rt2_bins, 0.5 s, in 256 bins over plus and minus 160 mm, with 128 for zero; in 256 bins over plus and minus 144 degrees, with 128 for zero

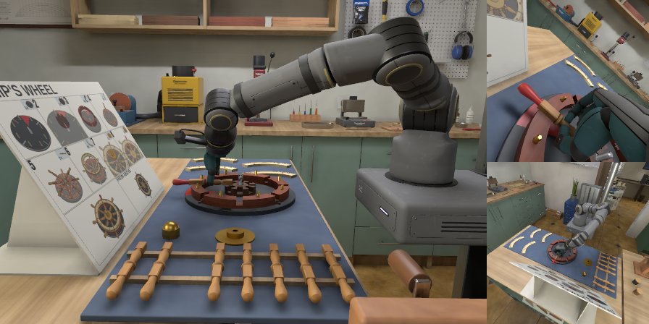R 535 2 38, 11 -6 -99, 2 -100 6, 0, tips 15 29 90, 15 47 92, 6 38 53. Base. Camera 450 808 268, 1 -98 -21, -100 -2 1

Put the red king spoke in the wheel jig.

0 129 128 122 128 128 128 255 128 128 128 128 128 128 128 128 128 128 128 128
